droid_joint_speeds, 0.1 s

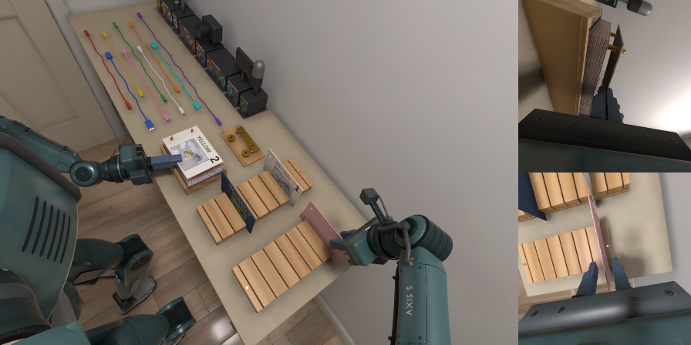R joints 71 53 -80 78 -82 73 -62, 526 -293 106, 3 33 -94, 99 -12 -1, 26. L joints -10 49 -54 117 80 39 -144, 358 125 80, 90 -44 2, 0 5 100, 1. Torso joints 433. Base. Camera 209 -249 665, 43 31 -85, 74 -65 14

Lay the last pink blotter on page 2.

[-0.02, 0.01, 0.00, 0.01, 0.00, -0.02, 0.00, 0.76, 0.00, 0.00, 0.00, 0.00, 0.00, 0.00, 0.00, 1.00, 0.000, 0.000, 0.000, 0.00]
